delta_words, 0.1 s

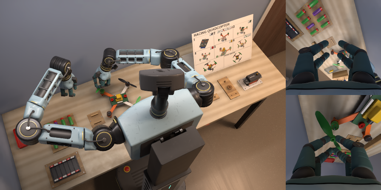R -202 1354 801, -31 93 -21, 66 5 -75, 8, tips 19 -13 130, 19 11 130, -19 5 131, -19 -6 130. L -321 1206 677, 0 100 0, 7 0 100, 22, tips 19 19 131, 19 -19 131, -19 -18 131, -19 19 131. Base. Camera 1477, 3 88 48, 100 -3 0

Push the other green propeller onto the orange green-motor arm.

R left 3 down 17 near 5 close 8t500509496i500486494m500485492r500514493 L left 1 close 1t500500500i500500500m500501500r500501500 B500500500
